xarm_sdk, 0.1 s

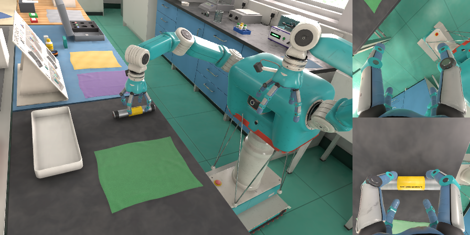R 651 -195 45, 1 -1 -100, -69 72 -1, 79, tips 0 -45 123, 47 0 123, 0 47 123, -47 0 123. L 377 228 241, 0 0 -100, 0 -100 0, 126, tips 0 73 123, 73 0 123, 0 -73 123, -73 0 123. Base. Camera 1008 602 605, -48 -67 -57, -85 51 12
right.set_servo_cartesian([651.4, -195.5, 44.6, -179.2, 0.0, -136.4])
right.set_gripper_position(535)
right.move_thumb(0.0, -45.3, 123.1)
right.move_index(47.4, 0.0, 123.4)
right.move_middle(0.0, 47.4, 123.4)
right.move_ring(-47.4, 0.0, 123.4)
left.set_servo_cartesian([376.6, 228.2, 241.3, 180.0, 0.1, 0.0])
left.set_gripper_position(850)
left.move_thumb(0.0, 72.7, 123.1)
left.move_index(72.8, 0.0, 123.1)
left.move_middle(0.0, -72.8, 123.1)
left.move_ring(-72.8, 0.0, 123.1)
base.move(0.0, 0.0, 0.0)

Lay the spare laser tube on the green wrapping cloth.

right.set_servo_cartesian([651.8, -198.6, 22.9, -179.2, 0.1, -136.5])
right.set_gripper_position(449)
right.move_thumb(0.0, -43.3, 123.1)
right.move_index(35.4, 0.0, 123.4)
right.move_middle(0.0, 35.4, 123.4)
right.move_ring(-35.4, 0.0, 123.4)
left.set_servo_cartesian([376.7, 228.1, 241.4, 180.0, 0.0, 0.0])
